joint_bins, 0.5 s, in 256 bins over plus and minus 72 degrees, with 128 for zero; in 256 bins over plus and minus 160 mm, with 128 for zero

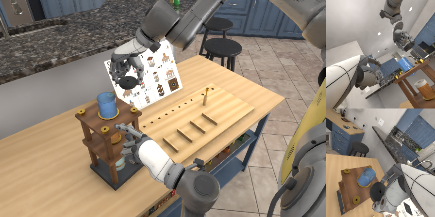R joints 102 48 -100 117 59 -50 79, 634 -2 406, -1 0 -100, 88 47 -1, 36, tips 13 13 134, 16 83 135, 7 48 68, -11 47 60. L joints 10 43 -61 130 -68 -75 87, 495 170 329, 86 6 -50, -50 -3 -87, 0, tips 27 -85 102, 31 -118 131, 5 -44 70, -11 -40 63. Torso joints 860. Base. Camera 186 463 836, 42 -64 -65, -83 -56 2

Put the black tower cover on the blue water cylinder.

132 112 130 108 143 137 107 51 128 128 128 128 128 128 128 128 128 128 128 128 128 128 128 128 128 128 128 0 128 128 128 128 128 128 128 128 128 128 128 128 127 128 128 128
